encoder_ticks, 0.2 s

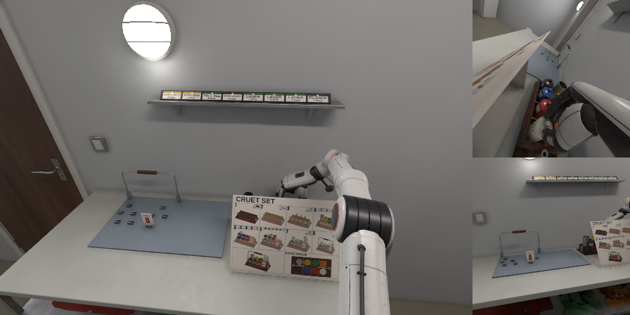R joints 14 54 52 14 92 -129, 772 -26 124, 3 5 -100, 23 97 5, 20, tips 21 46 176, 34 87 178, 9 87 178, -14 57 92, -31 56 81. Torso joints 572. Base. Camera 34 163 785, 87 7 -49, 8 -100 0
2207,2664,2642,2203,3098,576,20,21,46,176,34,87,178,9,87,178,-14,57,92,-31,56,81,572,0,0,2048

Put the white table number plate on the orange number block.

2203,2678,2591,2184,3132,589,20,21,46,176,34,87,178,9,87,178,-14,57,94,-30,56,83,572,0,0,2048
